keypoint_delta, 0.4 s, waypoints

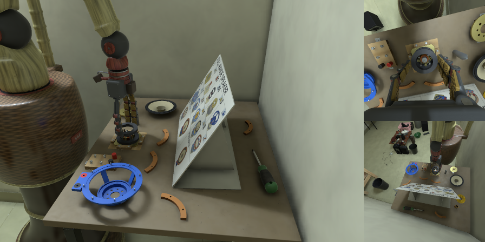R -199 474 811, 0 100 0, 27 0 96, 77. Camera 539, 0 49 87, 100 1 0

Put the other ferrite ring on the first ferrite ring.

R500518500502500504499500495
